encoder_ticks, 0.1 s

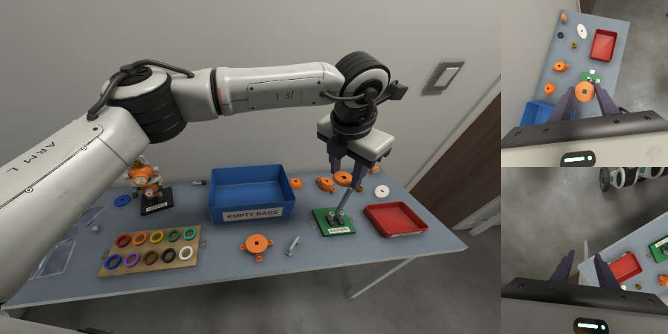R joints 123 78 -117 87 -84 96 -150, 421 -520 178, 0 0 -100, 38 93 0, 49. L joints 102 -1 -89 73 -90 73 28, 519 -148 227, 27 -30 -91, -74 -67 0, 51. Torso joints 345. Base. Head 13 40. Camera 153 19 523, 75 17 -64, 23 -97 0
3446,2938,717,3040,1094,3136,342,49,3213,2033,1036,2881,1029,2877,2372,51,345,0,0,2048,2198,2504

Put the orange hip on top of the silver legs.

3445,2938,717,3039,1094,3135,341,49,3211,2015,1035,2856,1029,2876,2364,41,345,0,0,2048,2198,2504
